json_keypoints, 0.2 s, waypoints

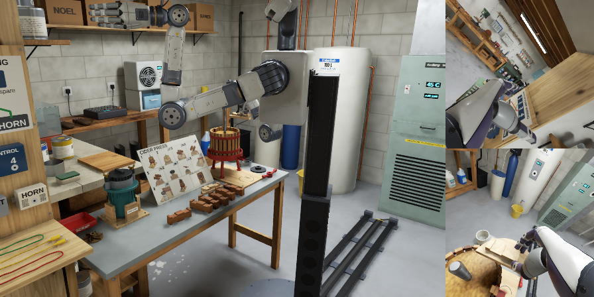R 377 -532 391, 22 -7 -97, -34 -94 -1, 23, tips 15 28 124, 23 65 125, 6 65 125, -10 42 56, -22 42 51. L 547 418 882, 100 2 0, 2 -100 1, 96, tips 15 12 123, 21 -106 124, 4 -106 125, -13 -107 122, -28 -104 102. Base. Camera -186 1334 781, 33 -89 -30, -94 -35 0
{"right": {"points": [351.1, -523.3, 508.0, 384.7, -512.3, 391.3, 370.1, -552.2, 391.1], "thumb": [15.1, 27.5, 123.9], "index": [23.3, 65.0, 125.1], "middle": [6.1, 65.1, 125.0], "ring": [-10.5, 42.5, 55.7], "little": [-21.9, 41.5, 50.8]}, "left": {"points": [426.6, 414.7, 882.3, 548.0, 359.7, 882.7, 545.1, 475.7, 881.4], "thumb": [15.0, 12.0, 123.1], "index": [21.1, -105.7, 124.2], "middle": [4.0, -106.2, 125.3], "ring": [-12.6, -106.9, 121.5], "little": [-28.2, -104.4, 102.2]}, "base": [0.0, 0.0, 0.000]}

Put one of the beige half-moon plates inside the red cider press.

{"right": {"points": [386.2, -545.7, 498.6, 417.5, -542.5, 382.0, 408.0, -568.5, 382.0], "thumb": [17.0, 48.8, 116.9], "index": [22.6, 54.8, 121.9], "middle": [5.5, 54.9, 120.8], "ring": [-10.3, 42.4, 55.6], "little": [-21.4, 41.5, 50.9]}, "left": {"points": [426.8, 415.4, 881.8, 548.3, 360.4, 882.3, 545.3, 476.4, 880.9]}, "base": [-0.1, -0.2, 0.000]}
